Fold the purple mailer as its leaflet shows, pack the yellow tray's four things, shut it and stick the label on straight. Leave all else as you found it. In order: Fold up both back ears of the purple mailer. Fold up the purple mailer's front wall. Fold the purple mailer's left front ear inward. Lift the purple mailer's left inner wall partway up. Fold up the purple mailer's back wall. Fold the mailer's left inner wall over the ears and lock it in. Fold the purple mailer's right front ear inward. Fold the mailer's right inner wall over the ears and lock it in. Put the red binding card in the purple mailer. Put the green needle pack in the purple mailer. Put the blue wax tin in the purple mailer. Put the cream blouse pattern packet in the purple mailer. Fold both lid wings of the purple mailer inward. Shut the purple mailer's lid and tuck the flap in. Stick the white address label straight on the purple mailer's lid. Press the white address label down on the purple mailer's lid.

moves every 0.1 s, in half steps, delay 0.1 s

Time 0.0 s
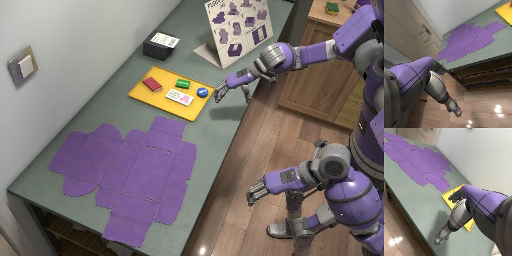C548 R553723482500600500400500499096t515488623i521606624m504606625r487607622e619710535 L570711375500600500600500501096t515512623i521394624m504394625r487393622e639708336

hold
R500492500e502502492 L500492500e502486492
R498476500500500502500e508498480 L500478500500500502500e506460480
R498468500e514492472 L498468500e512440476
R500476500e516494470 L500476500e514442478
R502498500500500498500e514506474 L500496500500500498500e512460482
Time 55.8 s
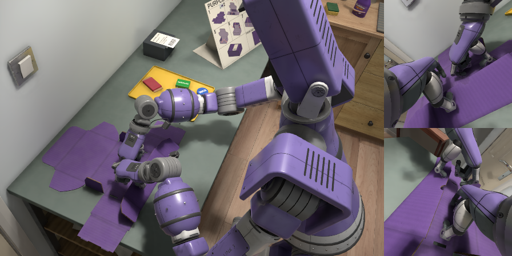C548 R466752423499600501453500412029t516516607i516577607m507544574r490540566e545707463 L465742401484599507591517461029t516483607i516423608m507457574r490460566e523716320

Lt501502501
hold
hold
Lt501502501
Ri498511505
Rt503497500
Lt501502501
hold
hold
Rt502497500
Ri498512505
hold
Lt502502501
hold
hold
hold
Rt501497500
hold
hold
Ri498513505
hold
hold
hold
Lt502502500
hold
hold
hold
Rt500497500
hold
Lt501502501
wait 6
Lt501502501
Rt500496500
Lt500502501
Ri498513504
Rt501496500
hold
Ri498513505
hold
Ri498512505
Lt500502501
hold
hold
Rt502496500 L494504496497498491500
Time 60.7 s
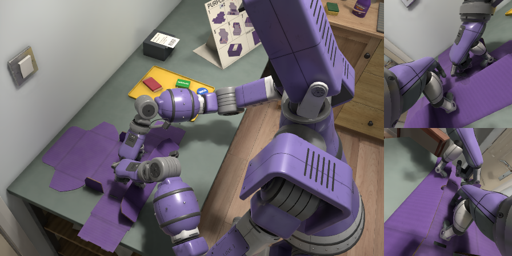C548 R466752423500600501453501412030t515516607i516578607m507544574r490540566e545707464 L465742401484599507591517461030t515484607i516423608m507457574r490460566e523716321

L499482492493500481500
L524470485494502485500t499501500
R508532499505500496500 L554468472498504494500t498499500
L564476453497516497500
L557482441495526493500t499499500
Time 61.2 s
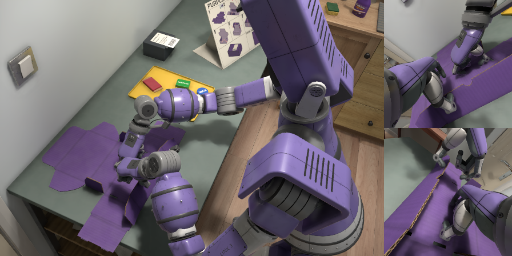C548 R466752423499600501453501412031t516516607i516578607m507544574r490540566e545707464 L472736397494600503591507459031t515485608i516423608m507457574r490460566e522714316

L532492459498520494500t501499500e504474441
L512500485499508496500t501499499
hold
hold
Rt501497500
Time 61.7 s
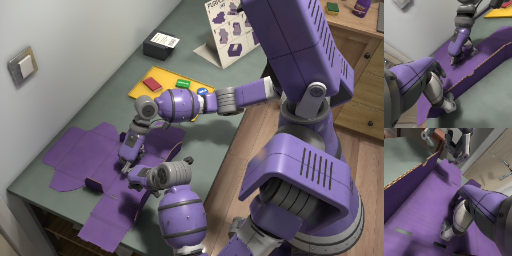C548 R466752422500600501453501412031t516515607i516578607m507544574r490540566e545707464 L479734390497600502586504449030t515484607i516423608m507457574r490460566e523711308

hold
Rt501498500 L497506499
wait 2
L497504499
Ri499512505
hold
L496496495500510500500
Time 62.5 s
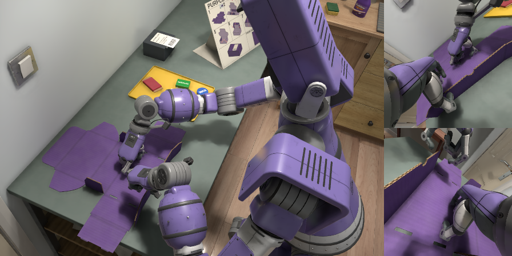C548 R466752422499600501453501412031t516516607i516578607m507544574r490540566e545707464 L479734389497600502586504449030t516484607i516423608m507457574r490460566e523711308

L493484488503524501500
Rt501498499 L491474480503534503500t500505507i499494507
L493474475503538503500t500506509i499492510
L506482457503538503500
Rt501499499 L522494432505538502500i500498504
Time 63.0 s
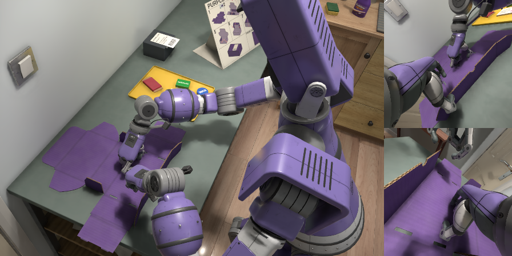C548 R466752422499600501453501412031t516516607i516578607m507544574r490540566e545707464 L478729385495600505569507428038t516489614i515415616m507457574r490460566e522700294

L534502413505538502500t500501501
L541506404505538502500t500502501
L537520414504536500500t500504506i500496507
Ri499510505 L523546434504532500500t496508508i500493507
L497568450502526499500t499504506i500496505
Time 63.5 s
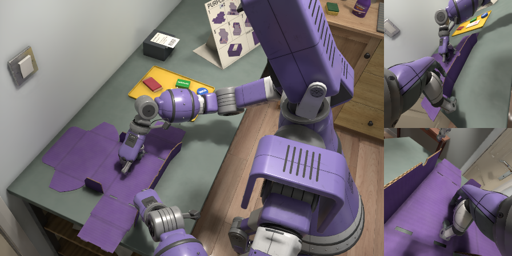C548 R466752422499600501453500412030t516516607i516579607m507544574r490540566e546707464 L487730365495599510544511411043t516492618i515413621m507457574r490460566e529671272

Ri498510505 L468580454500520500500t499507503i500494501
L442564470500518500500t502507501i500493500
L428532488500518500500t502507500
Rt501498500i499509505 L426504512500524500500t501504500
L430496530500532500500
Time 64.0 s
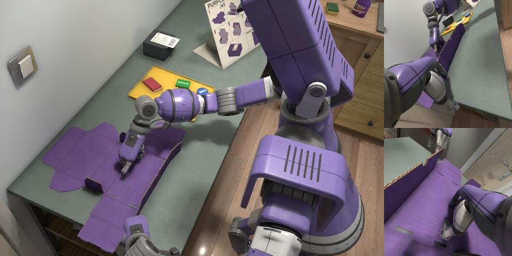C548 R466752422499600501453500412030t516516607i516579607m507544574r490540566e546707464 L476745356497599512524512404060t515504624i515402625m507457574r490460566e527680276

L442496538499534498500
L456496537499534498500
Ri499509505 L470498534499530496500
R507532502t500498500 L476500532500530496500
L479500535500530494500i499498500
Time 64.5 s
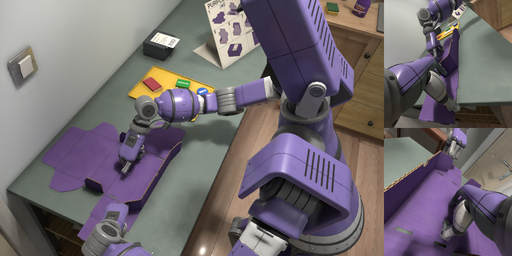C548 R466752422499600501453501412030t516516607i516579607m507544574r490540566e545707464 L464744365503599512494512401061t515505625i515403626m507457574r490460566e514692293

L487500535497530492500i499497500
Ri498508506 L492502535497530492500
L493502534497532491500i500497499
L503502537496530489500
L521504541495524487500
